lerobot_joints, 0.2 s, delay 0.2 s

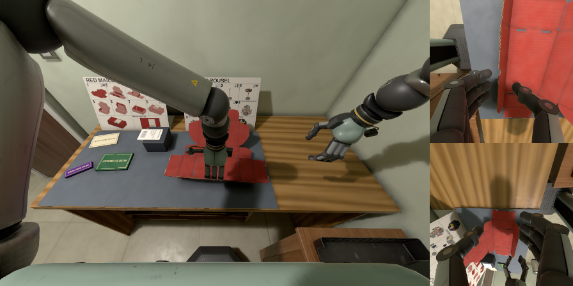R joints 135 76 -118 119 -82 21 -46, 457 -350 229, 16 25 -95, -99 1 -17, 66, tips 0 -43 145, 23 41 147, 0 41 147, -23 41 147. L joints 127 5 -123 115 -49 22 12, 422 -4 133, 1 0 -100, 99 -10 1, 36, tips 0 28 145, 23 -26 147, 0 -26 147, -23 -26 147. Torso joints 737. Base. Head 0 48. Camera 132 -2 612, 67 0 -74, 0 -100 0
{"right_j1.pos": 135.0, "right_j2.pos": 75.9, "right_j3.pos": -117.7, "right_j4.pos": 118.9, "right_j5.pos": -81.9, "right_j6.pos": 21.0, "right_j7.pos": -46.0, "right_grip.pos": 52, "right_thumb_x.pos": 0.0, "right_thumb_y.pos": -42.8, "right_thumb_z.pos": 145.3, "right_index_x.pos": 23.0, "right_index_y.pos": 40.7, "right_index_z.pos": 146.5, "right_middle_x.pos": 0.0, "right_middle_y.pos": 40.7, "right_middle_z.pos": 146.7, "right_ring_x.pos": -23.0, "right_ring_y.pos": 40.7, "right_ring_z.pos": 147.1, "left_j1.pos": 126.9, "left_j2.pos": 4.7, "left_j3.pos": -122.8, "left_j4.pos": 114.8, "left_j5.pos": -49.2, "left_j6.pos": 21.8, "left_j7.pos": 11.6, "left_grip.pos": 29, "left_thumb_x.pos": 0.0, "left_thumb_y.pos": 28.3, "left_thumb_z.pos": 144.7, "left_index_x.pos": 23.0, "left_index_y.pos": -25.7, "left_index_z.pos": 146.6, "left_middle_x.pos": 0.0, "left_middle_y.pos": -25.8, "left_middle_z.pos": 146.8, "left_ring_x.pos": -23.0, "left_ring_y.pos": -25.8, "left_ring_z.pos": 146.7, "t1.pos": 736.8, "forward.pos": 0.0, "left.pos": 0.0, "turn_left.pos": 0.0, "pan.pos": 0.0, "tilt.pos": 48.0}

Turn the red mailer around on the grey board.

{"right_j1.pos": 135.0, "right_j2.pos": 75.9, "right_j3.pos": -117.7, "right_j4.pos": 119.0, "right_j5.pos": -81.9, "right_j6.pos": 21.0, "right_j7.pos": -46.0, "right_grip.pos": 53, "right_thumb_x.pos": 0.0, "right_thumb_y.pos": -43.4, "right_thumb_z.pos": 145.2, "right_index_x.pos": 23.0, "right_index_y.pos": 41.1, "right_index_z.pos": 146.5, "right_middle_x.pos": 0.0, "right_middle_y.pos": 41.0, "right_middle_z.pos": 146.7, "right_ring_x.pos": -23.0, "right_ring_y.pos": 41.0, "right_ring_z.pos": 147.1, "left_j1.pos": 127.1, "left_j2.pos": 4.7, "left_j3.pos": -122.6, "left_j4.pos": 114.6, "left_j5.pos": -49.4, "left_j6.pos": 22.4, "left_j7.pos": 11.5, "left_grip.pos": 29, "left_thumb_x.pos": 0.0, "left_thumb_y.pos": 28.0, "left_thumb_z.pos": 144.6, "left_index_x.pos": 23.0, "left_index_y.pos": -25.6, "left_index_z.pos": 146.5, "left_middle_x.pos": 0.0, "left_middle_y.pos": -25.9, "left_middle_z.pos": 146.8, "left_ring_x.pos": -23.0, "left_ring_y.pos": -25.9, "left_ring_z.pos": 146.6, "t1.pos": 736.7, "forward.pos": 0.1, "left.pos": -0.1, "turn_left.pos": 0.0, "pan.pos": 0.0, "tilt.pos": 48.0}
